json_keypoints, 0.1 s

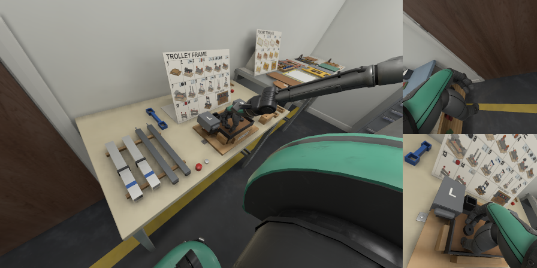R 390 -492 826, 0 0 -100, 95 -30 0, 31, tips 15 24 125, 24 69 125, 6 70 125, -10 40 66, -22 39 59. L 391 497 929, 0 0 -100, -90 -44 0, 31, tips 15 -24 125, 24 -70 125, 6 -70 125, -10 -40 66, -21 -39 60. Base. Head -42 34. Camera 169 -59 1200, 46 -55 -69, -65 -74 16
{"right": {"points": [390.7, -492.6, 946.3, 366.0, -484.9, 826.4, 414.4, -499.9, 826.2], "thumb": [15.1, 23.8, 124.7], "index": [24.0, 69.3, 125.2], "middle": [6.2, 69.8, 125.3], "ring": [-9.8, 40.3, 65.7], "little": [-21.7, 39.5, 59.5]}, "left": {"points": [391.6, 497.6, 1048.9, 368.4, 485.8, 929.0, 414.1, 508.5, 928.8], "thumb": [15.3, -23.8, 124.5], "index": [23.7, -69.8, 125.1], "middle": [6.0, -69.8, 124.9], "ring": [-9.5, -40.3, 66.3], "little": [-21.4, -38.6, 60.1]}, "base": [0.0, 0.0, 0.000], "head": [-0.732, 0.596]}

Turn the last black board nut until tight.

{"right": {"points": [390.8, -492.5, 946.0, 364.6, -486.3, 826.3, 414.3, -497.1, 825.7], "thumb": [14.9, 23.7, 124.8], "index": [23.2, 68.6, 125.4], "middle": [6.2, 69.9, 125.3], "ring": [-9.9, 40.2, 65.0], "little": [-21.3, 39.4, 58.8]}, "left": {"points": [391.6, 497.7, 1048.9, 368.5, 485.8, 929.0, 414.0, 508.5, 928.8], "thumb": [15.4, -23.5, 124.6], "index": [23.7, -70.5, 124.8], "middle": [6.4, -69.9, 124.9], "ring": [-9.5, -40.3, 66.5], "little": [-21.1, -38.6, 59.8]}}
